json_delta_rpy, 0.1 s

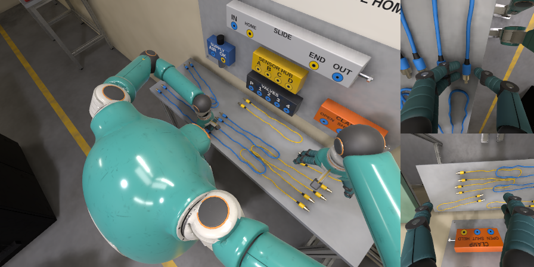R 335 -334 1059, 12 -1 -99, -1 100 -1, 126, tips 0 -75 146, 12 74 147, -12 74 147. L 308 149 777, 3 7 -100, -100 -4 -3, 24, tips 0 21 145, 12 -21 146, -12 -20 147. Base. Camera 12 -297 1675, 25 44 -86, 73 -67 -13

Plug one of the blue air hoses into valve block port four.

{"left": {"position": {"x": 0.0, "y": -0.5, "z": 1.5}, "grip": 0.20, "thumb": {"thumb_x": 0.0, "thumb_y": 0.2, "thumb_z": 1.4}}}
